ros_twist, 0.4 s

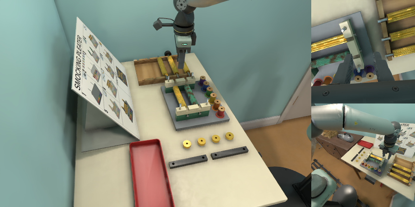R 521 -383 137, 1 0 -100, -21 -98 0, 35. Camera 761 275 612, -15 -69 -71, -98 22 -1

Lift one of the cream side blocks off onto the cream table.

twist: {linear: {x: 0.007, y: 0.053, z: 0.004}, angular: {x: 0.00, y: 0.01, z: 0.45}}
gripper: {position: 0.035}
